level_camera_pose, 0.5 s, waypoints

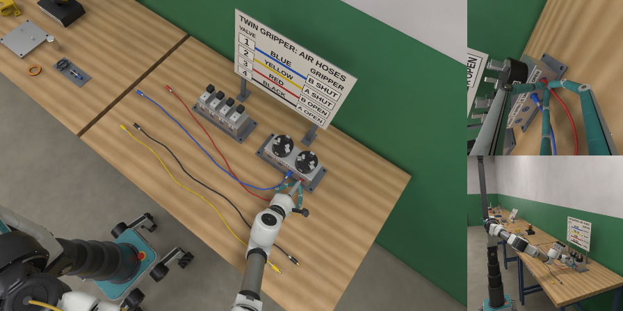R 245 1063 325, 50 58 64, -36 82 -45, 7, tips 0 -5 197, 10 9 198, -8 8 199. Camera 1998, 0 92 38, 100 -1 0
R561766331550558564464582455007t500500500i500500500m500500500

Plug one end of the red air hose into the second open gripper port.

R560767330551557565465582455000t500501499i492492497m508493498
